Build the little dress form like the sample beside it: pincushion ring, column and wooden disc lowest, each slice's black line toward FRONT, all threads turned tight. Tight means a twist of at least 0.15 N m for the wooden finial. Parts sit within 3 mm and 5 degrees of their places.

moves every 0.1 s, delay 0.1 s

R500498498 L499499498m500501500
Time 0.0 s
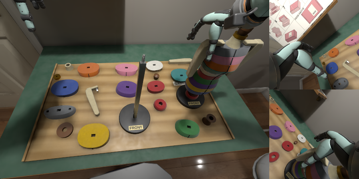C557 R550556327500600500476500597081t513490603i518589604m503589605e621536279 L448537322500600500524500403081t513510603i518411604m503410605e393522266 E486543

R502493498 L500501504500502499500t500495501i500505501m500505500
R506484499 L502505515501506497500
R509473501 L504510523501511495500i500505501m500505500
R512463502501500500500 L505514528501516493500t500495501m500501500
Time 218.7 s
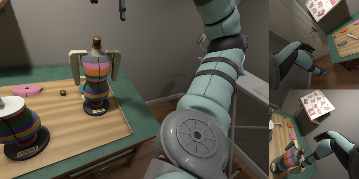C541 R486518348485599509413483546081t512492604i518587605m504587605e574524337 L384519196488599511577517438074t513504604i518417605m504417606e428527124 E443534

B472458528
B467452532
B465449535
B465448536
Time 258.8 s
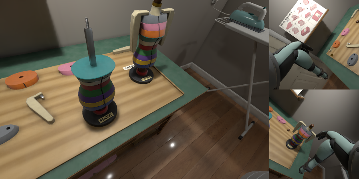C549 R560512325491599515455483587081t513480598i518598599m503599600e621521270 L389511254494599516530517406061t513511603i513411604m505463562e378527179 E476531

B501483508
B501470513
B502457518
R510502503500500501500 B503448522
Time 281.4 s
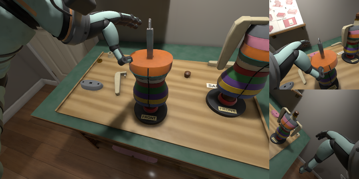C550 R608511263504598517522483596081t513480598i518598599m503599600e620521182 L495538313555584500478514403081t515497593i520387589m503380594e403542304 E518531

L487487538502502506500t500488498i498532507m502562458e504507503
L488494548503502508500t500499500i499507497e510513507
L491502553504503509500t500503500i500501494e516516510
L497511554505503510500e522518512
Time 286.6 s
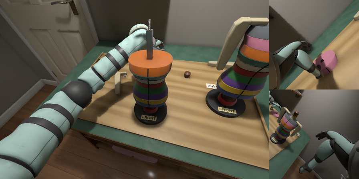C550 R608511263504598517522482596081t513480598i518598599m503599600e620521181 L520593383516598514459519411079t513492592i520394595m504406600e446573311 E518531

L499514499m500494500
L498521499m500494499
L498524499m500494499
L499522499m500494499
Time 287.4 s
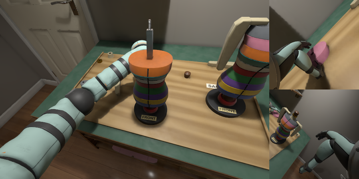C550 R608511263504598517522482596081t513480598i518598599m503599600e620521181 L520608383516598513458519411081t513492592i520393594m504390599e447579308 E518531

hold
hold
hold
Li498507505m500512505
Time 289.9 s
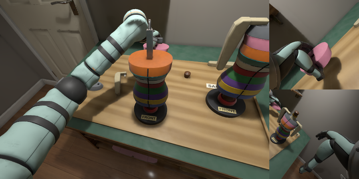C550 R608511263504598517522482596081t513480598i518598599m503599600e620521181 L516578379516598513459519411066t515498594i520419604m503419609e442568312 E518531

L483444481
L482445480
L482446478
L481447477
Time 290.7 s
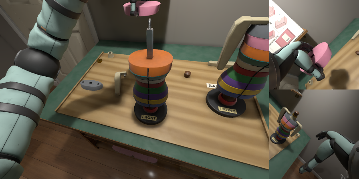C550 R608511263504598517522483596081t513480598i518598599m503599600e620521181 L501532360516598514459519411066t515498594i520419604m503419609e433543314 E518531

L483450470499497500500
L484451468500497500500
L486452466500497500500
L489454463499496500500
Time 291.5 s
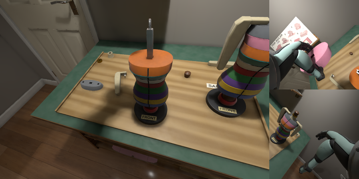C550 R608511263504598517522483596081t513480598i518598599m503599600e620521181 L491493330513598515469518407066t515498594i520419604m503419609e426507301 E518531

L524526467500495500500
L523540479
L517544488
L510541494499500499500
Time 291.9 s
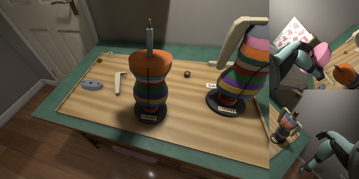C550 R608511263504598517522482596081t513480598i518598599m503599600e620521182 L501502316512598516476519405066t515498594i520419604m503419609e426501298 E518531

L505535497
L501525498
L499516499
L499508499
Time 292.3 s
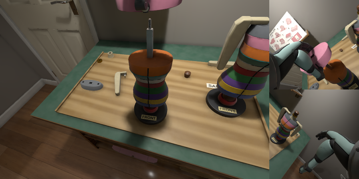C550 R608511263504598517522482596081t513480598i518598599m503599600e620521182 L504518314513598516477518405066t515498594i520419604m503419609e425506301 E518531

hold
hold
hold
L500500502501500501500
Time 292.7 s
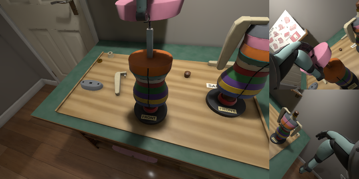C550 R608511263504598517522482596081t513480598i518598599m503599600e620521182 L504521314513598515477518404066t515498594i520419604m503419609e425508302 E518531

L501503505503500502500
L500507504
L499509501e501510506
L498509499
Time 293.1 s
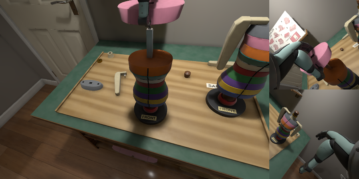C550 R608511263504598517522482596081t513480598i518598599m503599600e620521182 L505523316511598518476520405066t515498594i520419604m503419609e425509303 E518531

L499507499
L499504499
hold
hold
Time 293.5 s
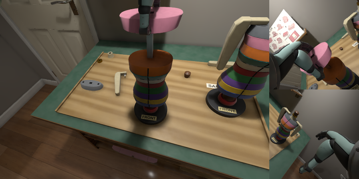C550 R608511263504598517522482596081t513480598i518598599m503599600e620521182 L505526316511598518476520405066t515498594i520419604m503419609e426511304 E518531

hold
L498503499501501499500
L498508499
L499511500
L499513500
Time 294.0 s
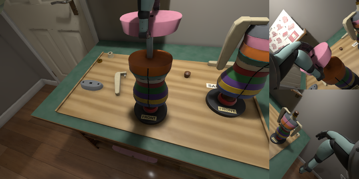C550 R608511263504598517522482596081t513480598i518598599m503599600e620521182 L505528316512598519475521405066t515498594i520419604m503419609e425513305 E518531

L498512499500500497500
L498510499499500494500
L498506500498500490500
L497503500497501487500
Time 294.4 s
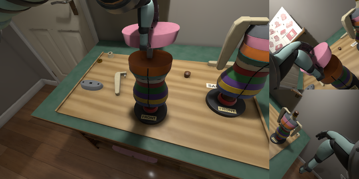C550 R608511263504598517522482596081t513480598i518598599m503599600e620521182 L505534316515597519476522405066t515498594i520419604m503419609e423517306 E518531

L497503499497501486500e485523504
Re501500502 L497505500497501486500
L497507501497501485500
L497508499497501486500
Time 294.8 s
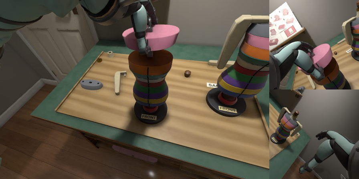C550 R608511263503598517522483596081t513480598i518598599m503599600e620521182 L505536316535593514480522405067t514499594i520420604m502419609e416524307 E518531

L498515499497501490500e490526502
L499519500498500493500
L499519500499500496500
L499514499
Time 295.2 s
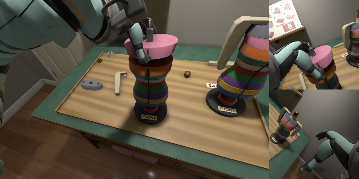C550 R608511263504598517522483596081t513480598i518598599m503599600e620521182 L505541316549586510482521404067t514499594i520420604m502419609e411534307 E518531

L499508499
hold
hold
Lt500499500i500499501m500493500
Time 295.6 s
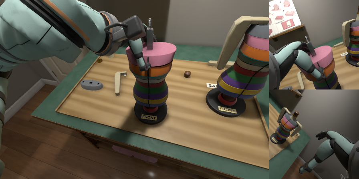C550 R608511263504598517522482596081t513480598i518598599m503599600e620521182 L505545316550586510482522404067t515499594i520420604m502419609e410537307 E518531

Li502486496m500483497
Li503482494m500480495
Lt499500500i503482493m500480493
Li502483491m500487495
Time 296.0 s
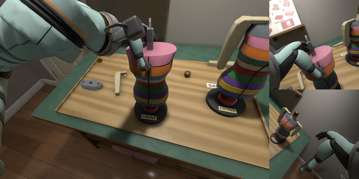C550 R608511263504598517522482596081t513480598i518598599m503599600e620521182 L505545316550586509482521404079t516498593i522408602m502404607e410537307 E518531

hold
Li500494496m500496499
Li500499499m500497500
hold
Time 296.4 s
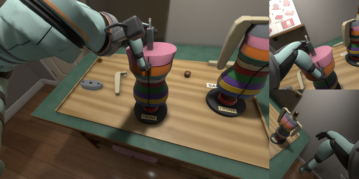C550 R608511263504598517522482596081t513480598i518598599m503599600e620521182 L505545316550586509482521404081t516499593i524392593m502391602e410537307 E518531

hold
L496496496
L492490492
L487479492i499500500m500500499
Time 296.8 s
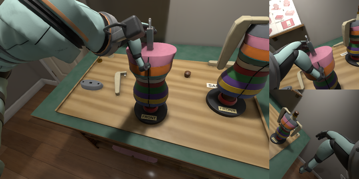C550 R608511263504598517522483596081t513480598i518598599m503599600e620521182 L504545315550586510482521404081t515499593i524392593m502389602e409536306 E518531

L483472494i498500501m501498498
L484474496i497500501m501498497
L489481497m501499498
L494490498
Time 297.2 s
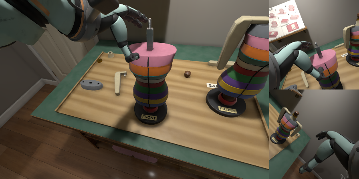C550 R608510263504598517522482596081t513480598i518598599m503599600e620521182 L498536313551586510482521404081t515498594i522392594m503388600e404530302 E518531

Li499500500
Li499500500
hold
Lt501500500
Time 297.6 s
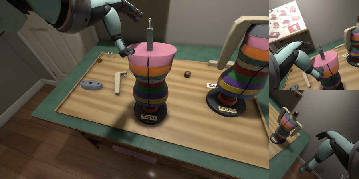C550 R608511263504598517522482596081t513480598i518598599m503599600e620521182 L497533312550586510482521404081t515498594i520392594m503388599e403529301 E518531

Lt502503502i500500499m501500499
Lt501511506i499499498m501500497
Lt498521505i498498497m500500495
Lt497526496i498494493m500498493
Lt497522490m500500494
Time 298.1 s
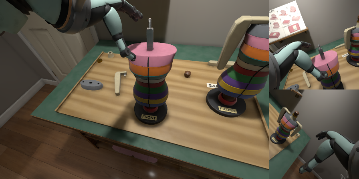C550 R608511263504598517522482596081t513480598i518598599m503599600e620521182 L497533312550586510482521404081t515514600i519393595m504389596e403529301 E518531

Lt497512490
Lt499505494i500500499
hold
L498498500t500498502i500505503m500504502
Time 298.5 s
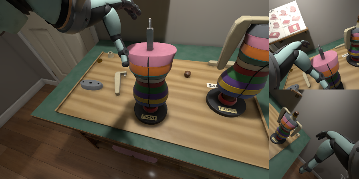C550 R608511263504598517522482596081t513480598i518598599m503599600e620521182 L497533312550586510482521404081t512531589i518389589m504389591e403529301 E518531

L489497504t500491507i500510507m500509507
L478497508t500489509i500512509m500512509
L467498513t500491507i500511508m500512508e469511480
L461501519500500501500t500494504i500511507m500512508
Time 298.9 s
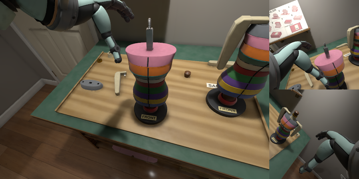C550 R608511263504598517522482596081t513480598i518598599m503599600e620521182 L490533315550586510482521404081t512522596i518399597m504399598e397530298 E518531

L458506527499500506500i500511507m500512506
L459512532499500511500t500496502i500511505m500512503
L464520534499500516500t500494503i500511503m500512501
L468528535499501519500t500492504i500509502m500511501
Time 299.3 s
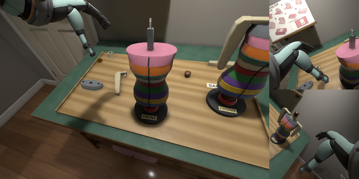C550 R608510263504598517522482596081t513480598i518598599m503599600e620521182 L473537328541591508480518404081t512517600i518413604m504414605e385533286 E518531

L472534533499502521500t500493503i500507500m500506500
L473539530500502522500t500490503i500505500m500505500
L474541526500502522500t500489502i500504500
L473542523500502522500t500493501i500503500
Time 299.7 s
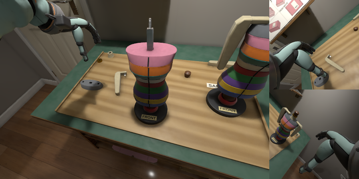C550 R608511263504598517522483596081t513480598i518598599m503599600e620521182 L461551341515599506473510404074t512508604i518422605m504422605e384536287 E518531

L473544520501503521500t500496500
L472545518501504521500t500497500
L472544515502504520500t500497500
L475542511502504518500t500501500i500501500
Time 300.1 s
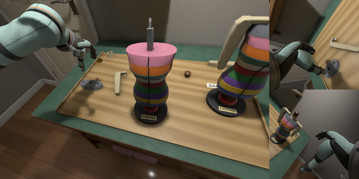C550 R608510263504598517522482596081t513480598i518598599m503599600e620521182 L446573351480598507466500406063t512500605i518424605m504424605e384542288 E518531

L480537507501504515500t500495500i500504500m500503500e501519502
L485530505501503511500t500500499i500499500m500501500
L491523502501501506500t500498500i500501500m500501500
L497517500i500498500m500499500
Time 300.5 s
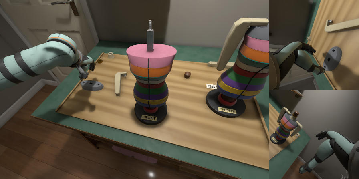C550 R608511264504598517522482596081t513480598i518598599m503599600e620521182 L438590355462592510462494408060t512497605i518426605m504425605e383550288 E518531

L500508499
L500501499
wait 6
Li500498501m500491500
Li501481496
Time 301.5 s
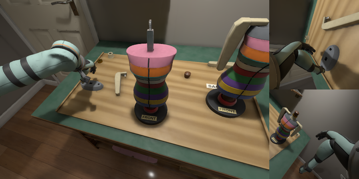C550 R608511264504598517522482596081t513480598i518598599m503599600e620521182 L437593355461592510462494408060t513497605i518425605m504425605e383552288 E518531

Li502481495
Li503482494
L500499499i503484492
Li502485491
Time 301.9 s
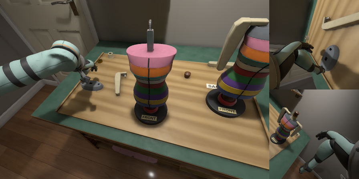C550 R608511264504598517522482596081t513480598i518598599m503599600e620521182 L437593355461592510462494408074t512497605i519405601m504416605e383552288 E518531

L500498499i501488491
Li501489491
Li501489489
Li501491491
